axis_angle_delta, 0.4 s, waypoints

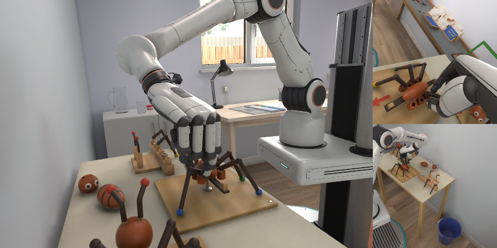R 509 312 794, -1 8 -100, -69 73 7, 4, tips 22 49 177, 22 85 178, 9 62 100, -14 57 88, -31 56 81. Base. Camera 582 763 992, -12 -97 -21, -99 13 -5

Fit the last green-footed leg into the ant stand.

position: 0.2 -1.0 2.7; rotation: -0.01 0.02 -1.00 3.2; gripper: 0.8; thumb: 0.0 -0.3 0.0; index: 0.0 0.2 0.0; middle: 0.0 0.0 0.5; ring: 0.0 0.0 0.5; little: 0.1 0.0 0.3
